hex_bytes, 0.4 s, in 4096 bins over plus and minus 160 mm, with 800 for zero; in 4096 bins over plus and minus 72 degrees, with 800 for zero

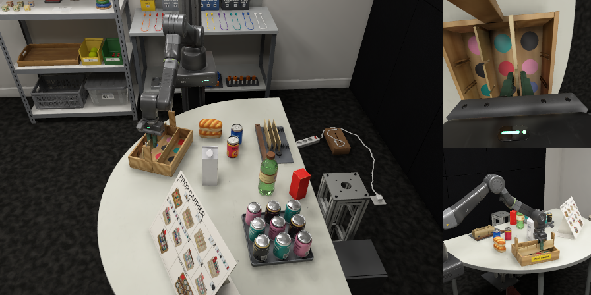R -304 1106 1302, -3 100 -9, -96 0 28, 14. Base. Camera 1184, 1 65 76, 100 -2 0

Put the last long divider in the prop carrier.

A0B80879A7FB8B980BE00800800800
